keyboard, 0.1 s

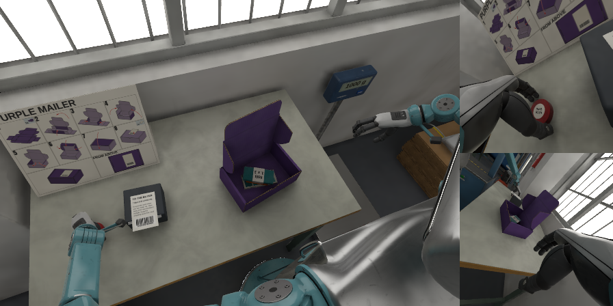R 505 722 522, -25 97 4, -96 -26 14, 66, tips 15 6 125, 21 87 126, 4 87 125. L -391 866 229, -2 100 2, 77 3 -64, 65, tips 15 -9 125, 21 -88 126, 4 -89 125. Base. Camera 881, 4 85 52, 100 -5 0

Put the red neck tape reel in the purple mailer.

L> z5 thumb 0 -2 0 middle 0 2 0
